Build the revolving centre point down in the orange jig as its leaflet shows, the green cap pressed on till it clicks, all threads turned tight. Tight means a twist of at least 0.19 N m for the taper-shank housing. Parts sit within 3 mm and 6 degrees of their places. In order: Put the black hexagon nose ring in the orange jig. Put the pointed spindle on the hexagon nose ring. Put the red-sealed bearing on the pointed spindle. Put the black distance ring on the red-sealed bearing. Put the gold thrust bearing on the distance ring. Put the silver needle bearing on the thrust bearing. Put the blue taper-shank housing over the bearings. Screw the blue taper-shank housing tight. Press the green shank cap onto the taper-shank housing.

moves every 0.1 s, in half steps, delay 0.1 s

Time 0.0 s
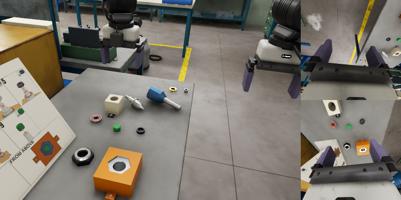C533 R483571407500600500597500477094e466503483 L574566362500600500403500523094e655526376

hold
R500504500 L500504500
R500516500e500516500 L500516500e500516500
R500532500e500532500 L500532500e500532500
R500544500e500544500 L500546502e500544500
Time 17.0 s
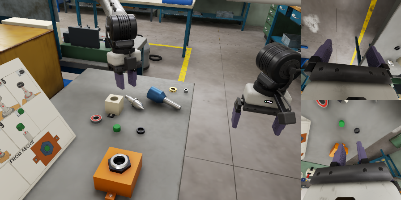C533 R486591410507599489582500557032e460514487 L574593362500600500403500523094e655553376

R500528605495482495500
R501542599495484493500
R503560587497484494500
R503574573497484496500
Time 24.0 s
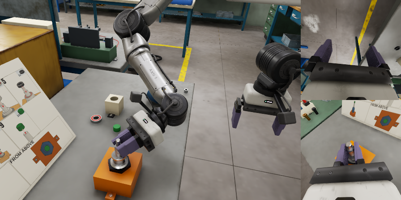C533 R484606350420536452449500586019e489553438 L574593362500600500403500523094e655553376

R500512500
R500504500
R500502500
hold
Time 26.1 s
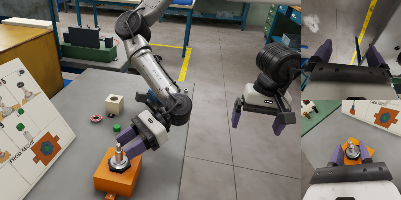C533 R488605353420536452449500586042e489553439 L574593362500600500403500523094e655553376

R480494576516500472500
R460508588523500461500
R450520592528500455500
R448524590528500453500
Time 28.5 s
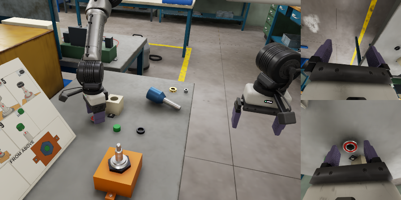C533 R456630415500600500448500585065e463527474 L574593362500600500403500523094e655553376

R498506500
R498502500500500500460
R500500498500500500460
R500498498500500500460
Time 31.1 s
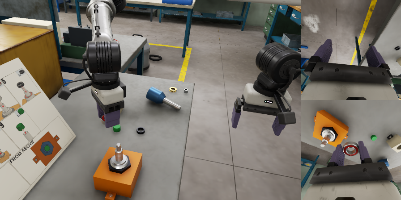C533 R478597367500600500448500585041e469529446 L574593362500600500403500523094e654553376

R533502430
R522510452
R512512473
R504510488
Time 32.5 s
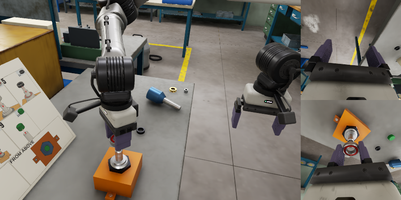C533 R485600351500600500448500585041e478533430 L574593362500600500403500523094e655553376

R500538500
R500540500
R500538500
R500538500
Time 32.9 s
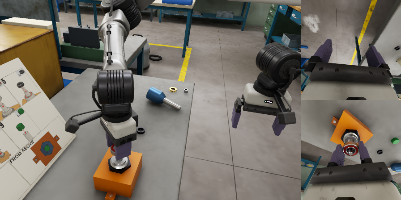C533 R485608351500600500448500585041e481537429 L574593362500600500403500523094e655553376

R500530500
R500522500
R500512500
R500506500
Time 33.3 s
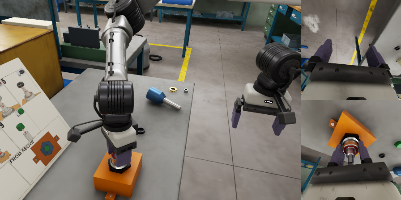C533 R486613351500600500448500585041e483539428 L574593362500600500403500523094e654553376

hold
hold
R500502500500500500516
hold
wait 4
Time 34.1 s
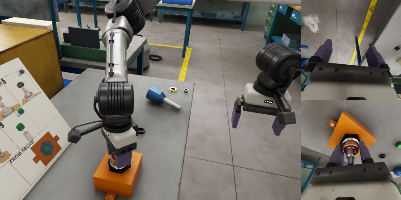C533 R486614351500600500448500585044e484540427 L574593362500600500403500523094e655553376

hold
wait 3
R498494500
R498484500
R500460500
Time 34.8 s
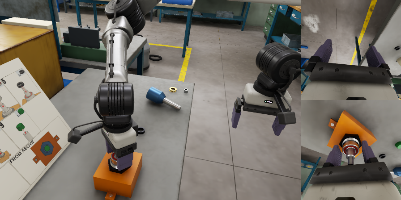C533 R486614351500600500448500585057e484540427 L574593362500600500403500523094e655553376

R500438500e472470511
R501430504
R502436516
R512460544
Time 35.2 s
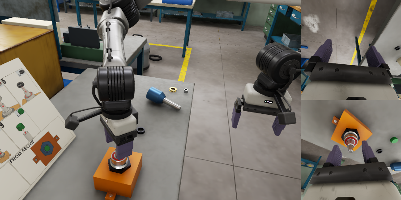C533 R485605351500600500448500585057e479535430 L574593362500600500403500523094e655553376

R519488573500500500496
R526514594
R527530602
R527542602
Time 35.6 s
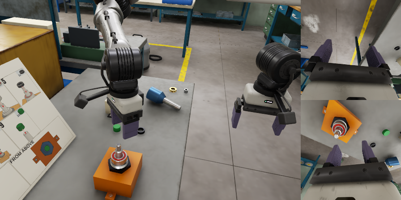C533 R489599364499600500448500585057e472532442 L574593362500600500403500523094e655553376

R525550600
R526556594
R525562588
R520564575
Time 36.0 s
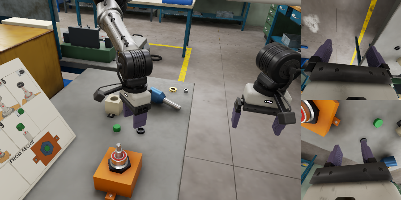C533 R494607383500600500448500585053e467533456 L574593362500600500403500523094e655553376

R516560561
R511550542
R507540527
R504524513
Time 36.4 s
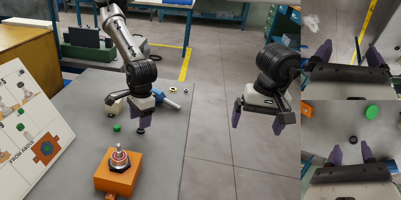C533 R498621398500600500448500585053e468535463 L574593362500600500403500523094e655553376

R501512504
hold
hold
hold
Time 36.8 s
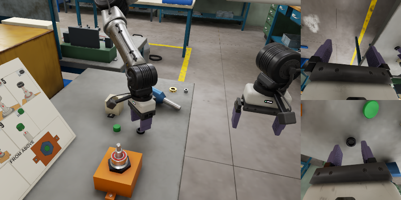C533 R498624400500600500448500585053e468537464 L574593362500600500403500523094e655553376

R500508500
R502520500
R502532500
R502536500500500500460
R500528500500500500460
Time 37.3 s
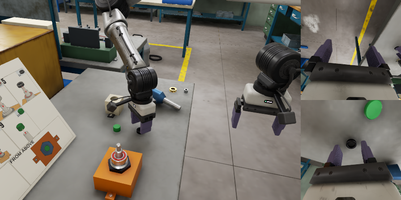C533 R499628400500600500448500585053e470539463 L574593362500600500403500523094e655553376

R500516500500500500460
R498506500
R498502500500500500460
R500500500500500500460
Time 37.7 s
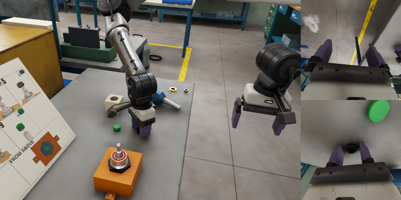C533 R499632400500600500448500585041e471541462 L574593362500600500403500523094e655553376

R500500500
hold
hold
R500494500
R500482498
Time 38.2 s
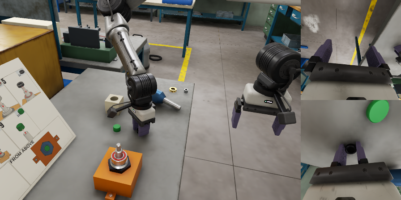C533 R499632400500600500448500585029e471541462 L574593362500600500403500523094e655553376

R497458494
R494434485
R490416466
R487410448
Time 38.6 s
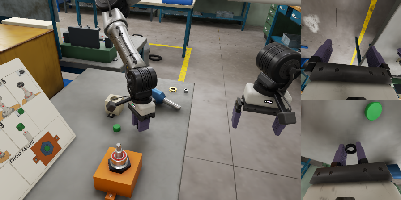C533 R498624398500600500448500585029e469537463 L574593362500600500403500523094e655553376

R483416429
R478426419
R475434410
R474442404
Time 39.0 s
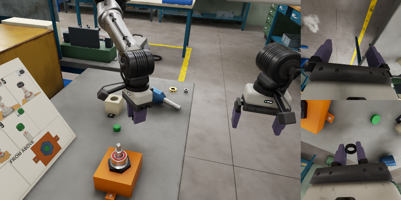C533 R495607385500600500448500585029e467532457 L574593362500600500403500523094e655553376

R473454400e518494426
R475466398
R476482406
R478494419
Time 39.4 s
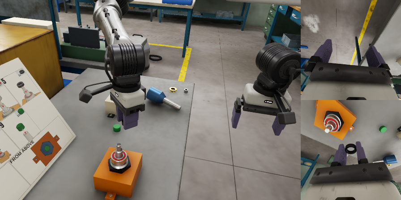C533 R489597364500600500448500585029e471531442 L574593362500600500403500523094e655553376

R485506444
R490512466
R494512485
R497506494
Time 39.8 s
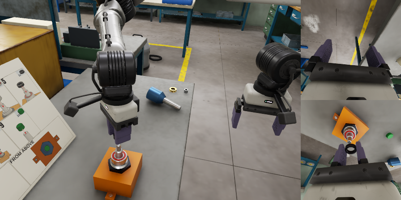C533 R486597352500600500448500585029e477532431 L574593362500600500403500523094e654553376

hold
hold
R500500500
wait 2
R500504500
R500510500
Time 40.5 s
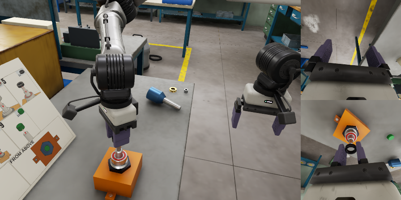C533 R485598351500600500448500585029e477533430 L574593362500600500403500523094e655553376

R502520500
R502528500
R500534500
R500536500
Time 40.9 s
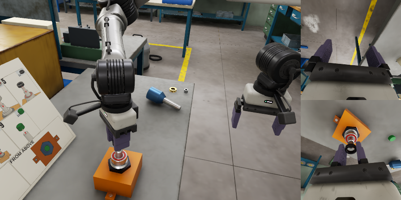C533 R485600351500600500448500585029e479534429 L574593362500600500403500523094e655553376

R500534500
R500530500
R500524500
R500518500
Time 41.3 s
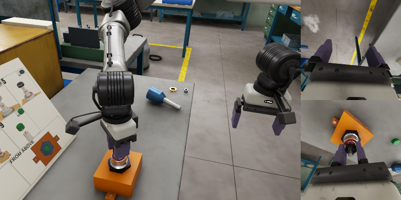C533 R485608351500600500448500585029e481537428 L574593362500600500403500523094e655553376

R500510500
R500504500
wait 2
R500502500500500500516
hold
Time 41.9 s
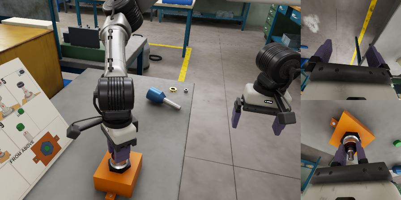C533 R485611351500600500448500585029e482538428 L574593362500600500403500523094e655553376

hold
hold
hold
hold
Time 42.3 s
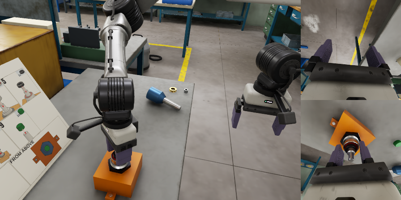C533 R486611351500600500448500585045e482538428 L574593362500600500403500523094e655553376

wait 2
R500492500
R500482500
R498458500
R499438504
R506428517
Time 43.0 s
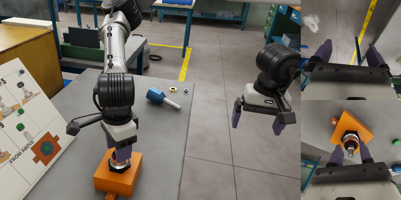C533 R486607351500600500448500585045e481537429 L574593362500600500403500523094e655553376

R515432536500500500513
R527450568
R536470593
R540488608e459478581
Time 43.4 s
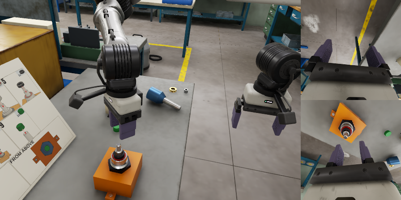C533 R488593358499600499448500585045e473531437 L574593362500600500403500523094e655553376

R542498610
R542506608
R544512611
R544516609
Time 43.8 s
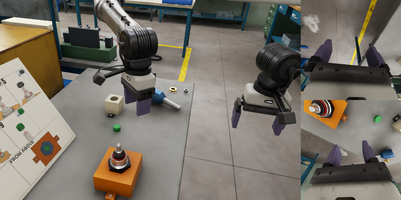C533 R496591378499600499448500585058e465527454 L574593362500600500403500523094e655553376

R542518608
R542520608
R542524608
R543526606
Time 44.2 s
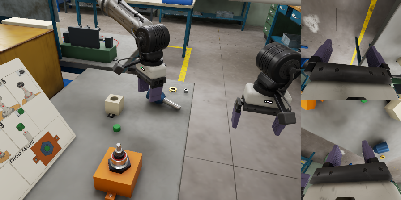C533 R506595403500600499448500585058e462523467 L574593362500600500403500523094e655553376

R543526606
R541528604
R541530604
R541534604
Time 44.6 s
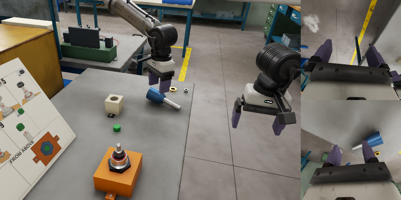C533 R514600425500600500448500585058e461521477 L574593362500600500403500523094e655553376

R541536604
R539538602
R539538602
R539542600
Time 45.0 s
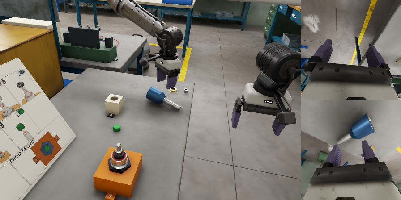C533 R522607444500600500448500585058e462522485 L574593362500600500403500523094e655553376

R540546598
R535546587
R530544577
R521538557
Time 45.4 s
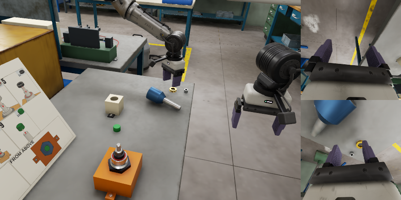C533 R530616465500600500448500585058e466528492 L574593362500600500403500523094e655553376

R515530538
R507518521e506512501
R503510508
hold
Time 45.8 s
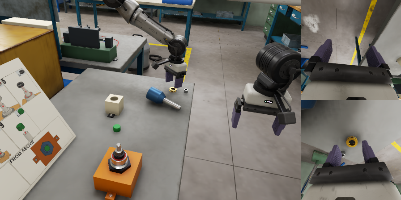C533 R534624476500600500447500585058e469532495 L574593362500600500403500523094e655553376

hold
R500500500
hold
R500502500
R502508502
R502518502
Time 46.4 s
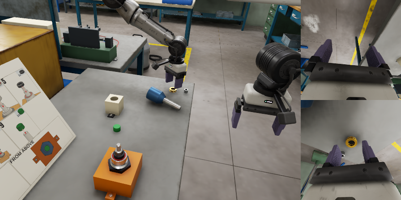C533 R534624476500600500448500585058e469532494 L574593362500600500403500523094e655553376

R502530502
R502538500500500500460
R502530500500500500460
R500516500500500500460
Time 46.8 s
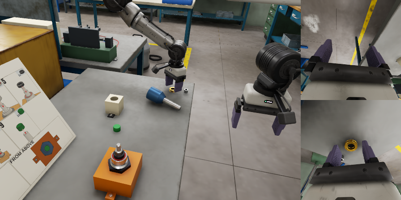C533 R535629477500600500448500585058e471536494 L574593362500600500403500523094e655553376

R498506500
hold
R500500500500500500460
R500500500500500500460
